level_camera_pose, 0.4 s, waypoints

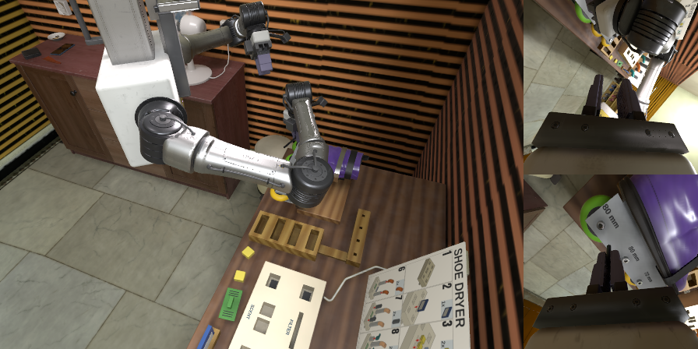R 108 711 871, 7 100 7, 70 0 -71, 5. L -5 505 959, 21 71 -67, 21 -70 -68, 24. Base. Camera 878, -2 72 70, 100 3 0
R527678468507600507570500429005 L499626490521571433521430432024 B500500500

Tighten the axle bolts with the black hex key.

R530679473506599509579500439000
